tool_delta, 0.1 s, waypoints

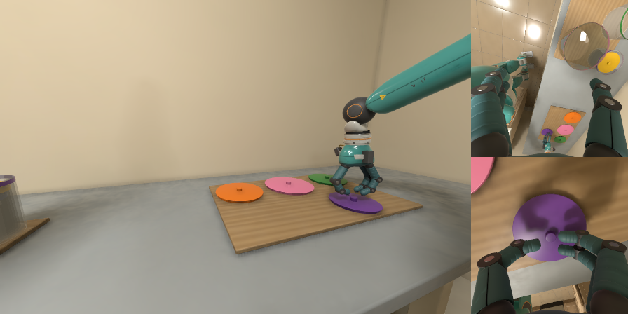R 344 187 432, 6 100 -1, 99 -6 8, 24, tips 0 -21 129, 12 20 131, -12 19 131. L -380 -185 -18, 0 100 0, -51 -1 86, 126, tips 0 75 145, 12 -74 147, -12 -74 147. Base. Head -35 10. Camera 1085, 0 18 98, 100 0 0

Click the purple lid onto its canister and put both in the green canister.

R500501504500500500499t500500500i500500500m500500500 L500500501 B500501500 E503500
